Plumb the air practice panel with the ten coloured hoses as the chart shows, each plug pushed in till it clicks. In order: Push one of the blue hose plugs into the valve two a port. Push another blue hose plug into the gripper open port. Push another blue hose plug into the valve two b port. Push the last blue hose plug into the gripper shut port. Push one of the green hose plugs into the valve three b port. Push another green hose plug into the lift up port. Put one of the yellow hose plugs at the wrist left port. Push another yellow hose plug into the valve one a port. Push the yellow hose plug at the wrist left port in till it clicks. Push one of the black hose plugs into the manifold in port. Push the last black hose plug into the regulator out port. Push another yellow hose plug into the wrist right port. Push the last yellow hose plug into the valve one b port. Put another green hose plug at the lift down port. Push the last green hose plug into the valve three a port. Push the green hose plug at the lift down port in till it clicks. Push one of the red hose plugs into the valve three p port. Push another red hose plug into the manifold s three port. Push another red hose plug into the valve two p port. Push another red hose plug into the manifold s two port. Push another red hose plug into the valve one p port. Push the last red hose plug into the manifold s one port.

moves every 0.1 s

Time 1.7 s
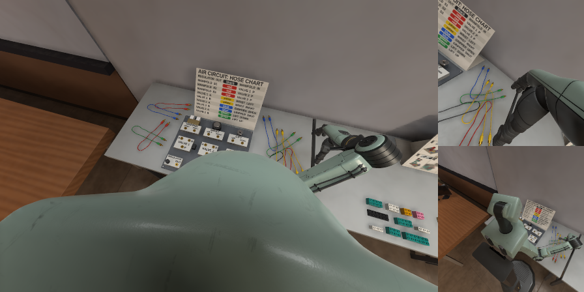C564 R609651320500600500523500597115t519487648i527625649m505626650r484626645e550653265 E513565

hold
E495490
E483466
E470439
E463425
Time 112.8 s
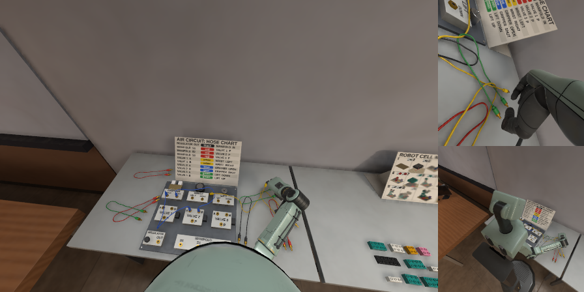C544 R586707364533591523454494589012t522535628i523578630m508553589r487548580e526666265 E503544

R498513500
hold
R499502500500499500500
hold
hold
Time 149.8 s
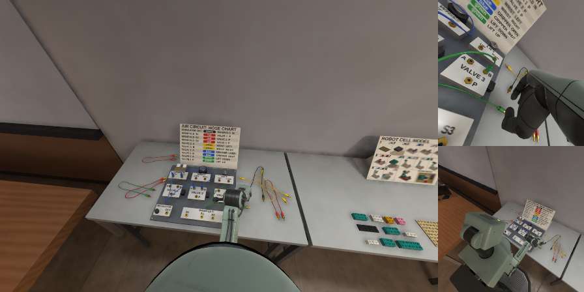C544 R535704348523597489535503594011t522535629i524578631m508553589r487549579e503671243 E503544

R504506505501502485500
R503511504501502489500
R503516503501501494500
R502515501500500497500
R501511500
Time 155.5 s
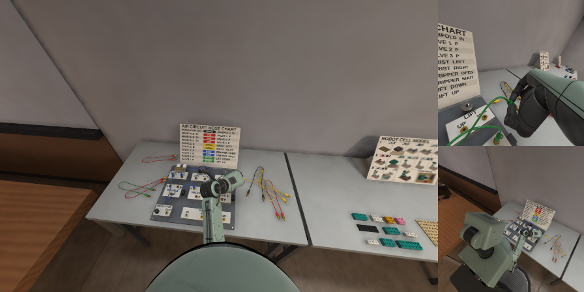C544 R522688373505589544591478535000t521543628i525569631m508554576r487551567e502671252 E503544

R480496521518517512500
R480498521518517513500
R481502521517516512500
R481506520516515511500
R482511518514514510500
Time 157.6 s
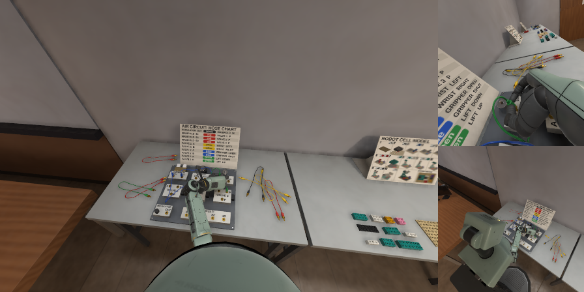C544 R505705393510560579599505484000t521542628i524568632m508554576r486552567e494667269 E503544

R499505496501503504500
R499506497501502503500
R500506499
R500505500
R500504500
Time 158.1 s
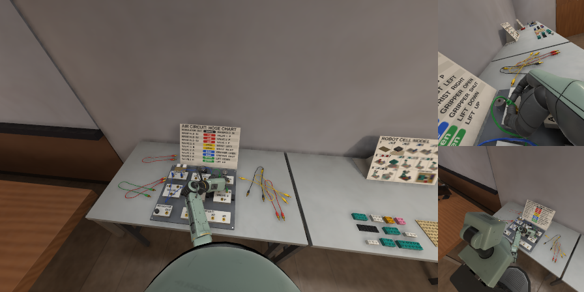C544 R504708392510560580598509481000t521542628i524568632m508554576r486552567e494667269 E503544

R500504500
R500503500
R500502500
hold
Rt503512495i503488493
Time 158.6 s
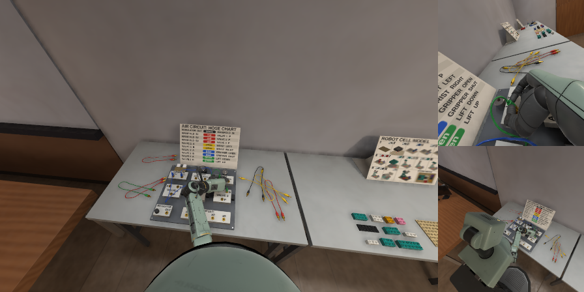C544 R504709393510560580598509481000t521542628i524568632m508554576r486552567e494667269 E503544

Rt503514494i503486492
Rt503515492i503484490
Rt503517491i502482489
Rt503518491
Rt503514493i502485491
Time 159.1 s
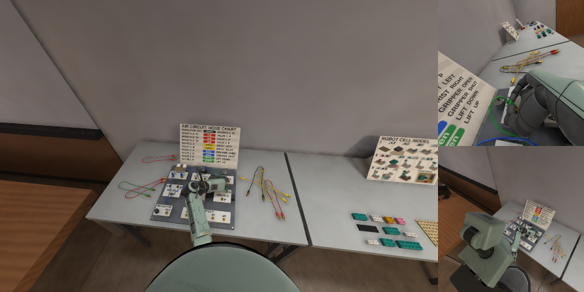C544 R504709392510560580598509481000t521543628i525568632m508554576r486552567e494667269 E503544

R500501499t502512494i501487492
R500501497t502510495i501489493
R499502494t502509496i502490494
R499503493t502508497i502490495
R499503494499500501500i502491495
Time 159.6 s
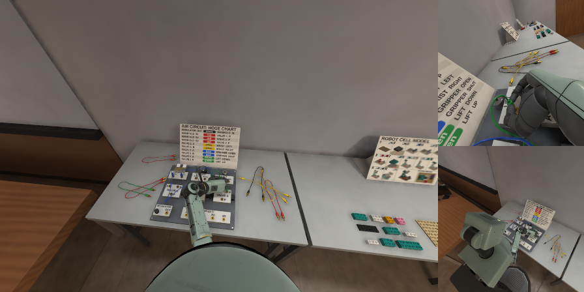C544 R504709391510560580598509481000t522542629i525569632m508554576r486552567e495668267 E503544

R499503496495500501500t501507497
R499503498490500501500
R499502499489500502500i501492495
R499501500489500502500t501507497
hold
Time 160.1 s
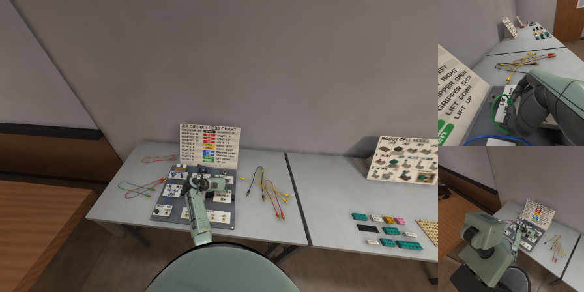C544 R504710390508571570598509480000t522542629i524569632m508554576r486552567e494667271 E503544

R499502499i501492496
R499502499499500500500
hold
hold
R499501500t501508496i502490495m500500501r501499501
Rt502514493i503485491m500500502r501499502
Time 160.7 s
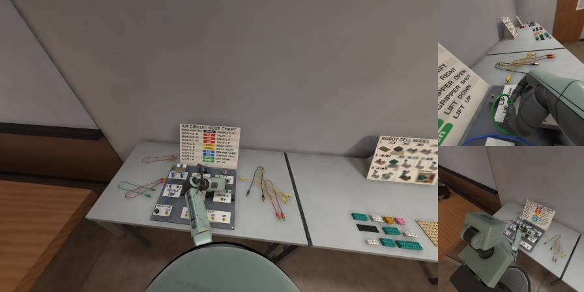C544 R504710389508573568598508479000t522542629i524569632m508554576r486552567e494666272 E503544

R499503499t503520489i504479487
R499505499m500500499r499500500
R498508500m500500499r500500499
R499509500
R499510500i503479487
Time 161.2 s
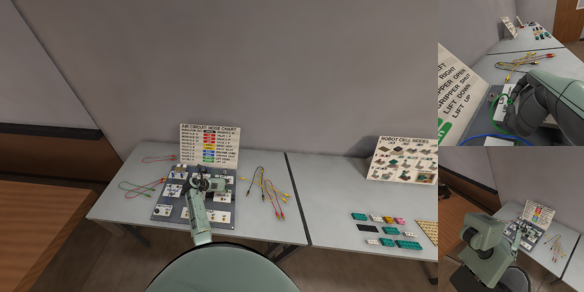C544 R504711390508572568598508479000t522543628i526569632m508554576r486551568e494666272 E503544

R499510500
R499508500
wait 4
R499505500t503518490i504481488
R499503500t502508496i502492494m500499505r500498505
R499502500t501497500i500504498m500501508r500499506
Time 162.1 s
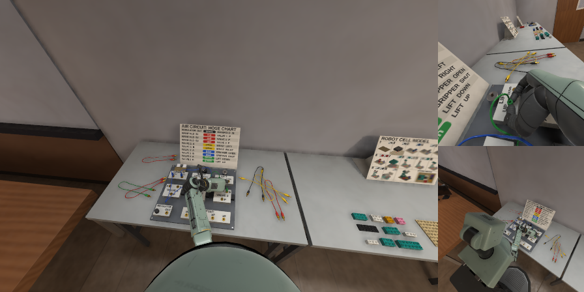C544 R504712390508573568598508480000t522542628i524569632m508553577r487551569e494666272 E503544

R499501499t501492502i499508499m500499512r500497509
R499499498t500491502i498509500m500499510r500498509
R500497497t500494500m499499508r500499509
R500490494i500502500m499500505r500501506
R500482490500500500500t500500499i500499500r500501504
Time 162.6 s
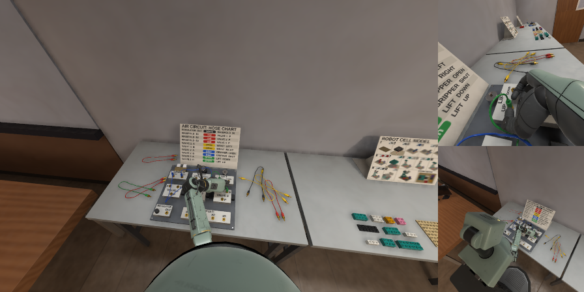C544 R503710388508573568598508479012t523534629i523579631m508552592r487548582e494667270 E503544

R503474489496497501500
R506471491492494501500t500501500m500500499r499500500
R511472496489491502500m500500498r500500498
R516477501486488503500r500500496
R519482506484485504500m500500498
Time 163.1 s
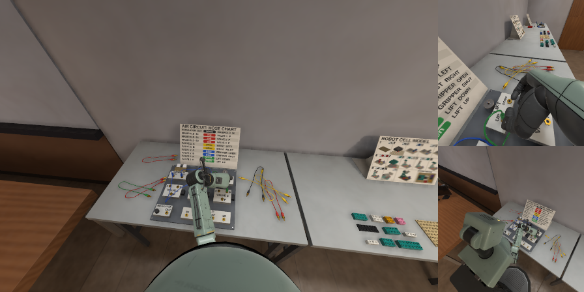C544 R508697384497584555599509492011t522535629i523578631m507552591r486549582e497667270 E503544

R520485508484483504500
R522489508486480505500
R524493508487478506500
R525497508489477506500
R526500508491476506500
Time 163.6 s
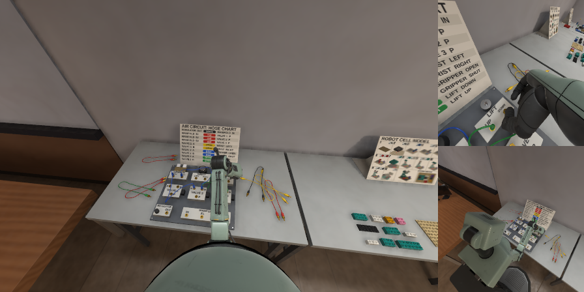C544 R519692387472593525594521526010t523536629i523577631m507552590r486549580e504664280 E503544

R527501508495474506500
R527502509498474505500
R527503508502474504500
R527502507505474504500
R527503507509475502500
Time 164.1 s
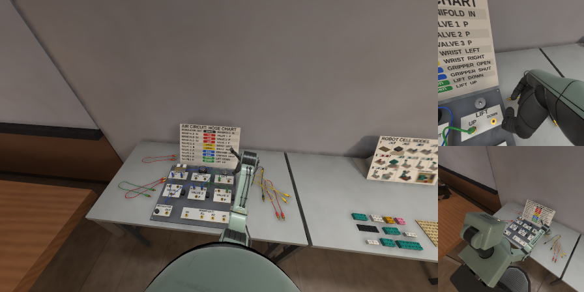C544 R531693390457590505571530564010t523536629i523577631m507552590r486549580e517660286 E503544

R527504507512476500500
R527509505514479498500
R526514505515481496500
R522519504515485495500
R519523504514489495500
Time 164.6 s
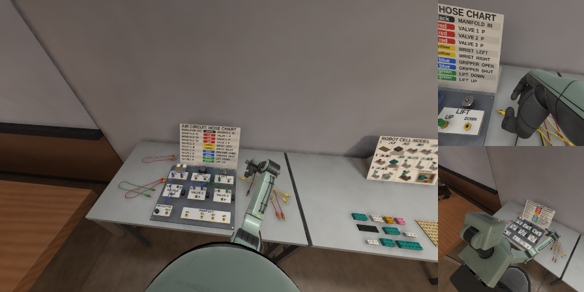C544 R547699394458590509535507593010t523536629i523577631m507552590r486549580e525660284 E503544

R514528503510493496500
R510530502507496496500
R506528501
R502525500501500499500
R499518500
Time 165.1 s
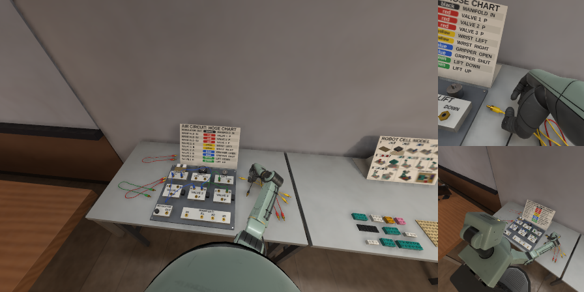C544 R553713395462591515527495596010t523536629i523577631m507552590r486549580e527660282 E503544

R499511499
R499506499
hold
hold
hold
hold
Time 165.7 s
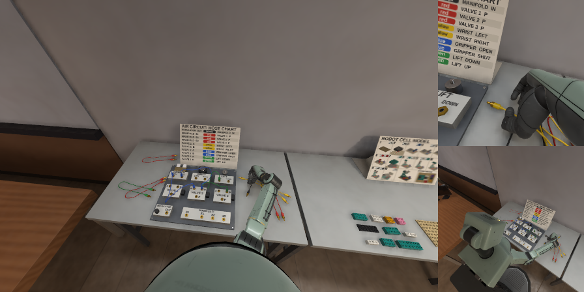C544 R553716395462591516528495596010t523536629i523577631m507552590r486549580e527660282 E503544

R492505502
R484510504
R482513505
R484513504501501500500
R489511503
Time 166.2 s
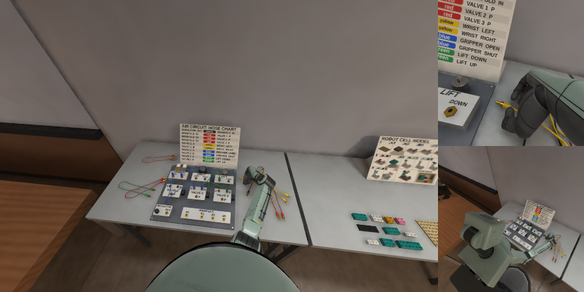C544 R546721397462591516528495596010t523536629i523577631m507552590r486549580e524661282 E503544

R495510501
R499507500500500500500
R500505500
hold
R500502500
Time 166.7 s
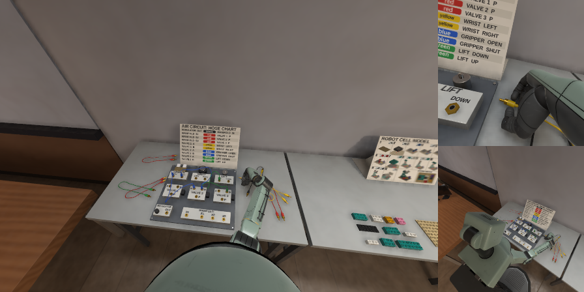C544 R545725398462591516528495596010t523536628i523577631m507552590r486549580e524661283 E503544

Rt499501501i500498500
Rt499504501i500495500
Ri501495500
Ri501495500
Rt499502500i501495500
Ri500495500
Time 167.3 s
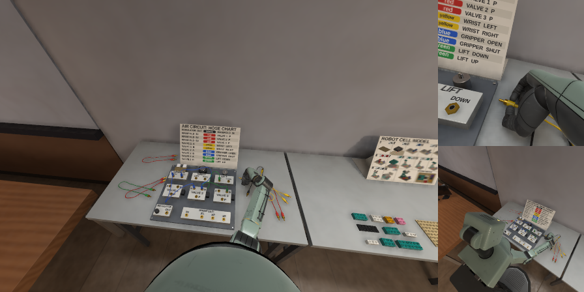C544 R545725398462591516528495596004t523539629i524572631m507552590r486549580e524661283 E503544

Rt499501500i500495500
Rt499501499i500497498
Rt500508496i502491494m500500497r500500497
Rt501516492i503485490m501500496r500500496
Rt502518491i504484490
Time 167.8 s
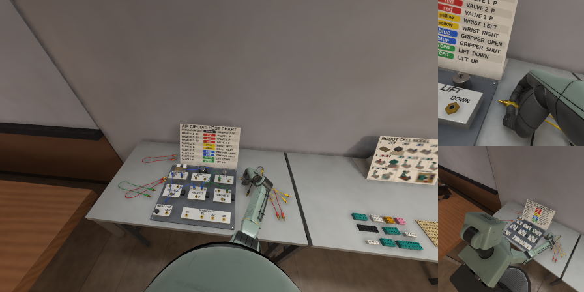C544 R545725397462591516528495596000t523541627i526567629m508552587r486549577e524661283 E503544

R500502500t502519491i502483491m500500496r500500497
R500504500m500500496r500500497
R500505500m500500496r500500497
R499506500m500500496r500501497
Rm500500496r500501497
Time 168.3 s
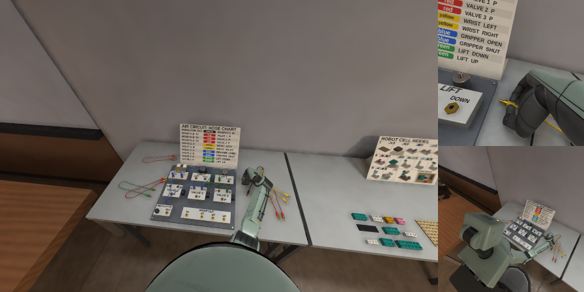C544 R545725398462591517528494596000t523541628i525567630m508552581r486549573e524661283 E503544

R499505500
R499502500m500501497r500501497
R499497499
R499491500
R500485500t502517491i503484490m500501498r500501498
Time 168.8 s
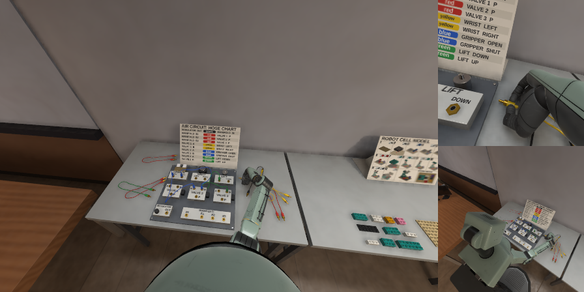C544 R544723397462591516528495596000t523542628i525567631m508553577r486550569e523661282 E503544

R500483500t502512494i503488493m500501498r500501498
R500485500t501508496i501492496m500501498r500501498
R500491500r500501499
hold
hold
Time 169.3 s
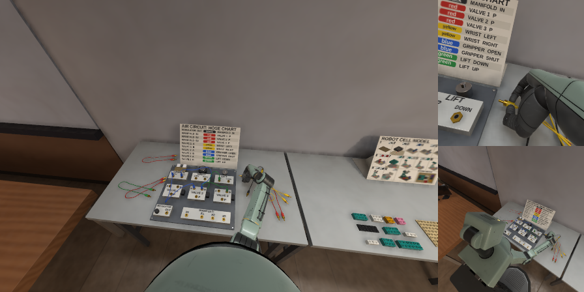C544 R545717397462591516528494596000t523541628i525567631m508554575r486552567e523661281 E503544

hold
hold
hold
hold
hold
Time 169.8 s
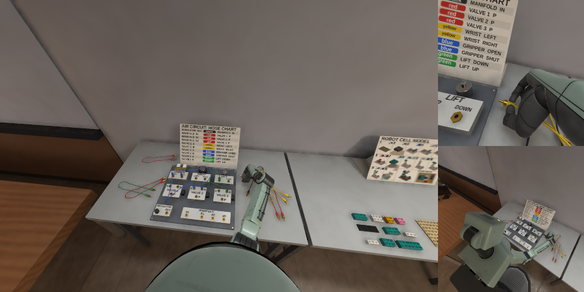C544 R545717397462591516528495596000t523541628i525567631m508554575r486552567e523661281 E503544

hold
hold
R501490499
R502480497
R505471493
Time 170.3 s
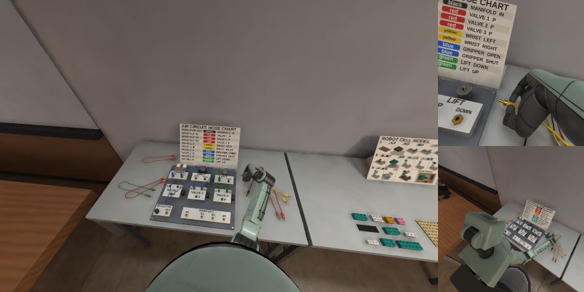C544 R545713397462591517528494596000t523541628i525567631m508554575r486552567e523662281 E503544

R507466489t501510495i502491495m500500501r500500501
R511458486501500500500t501512494i502489494
R513453483503501499500t502514492i503487492
R513450481506502499500t502516491i503485491
R513451480509503498500t503518490i503484490
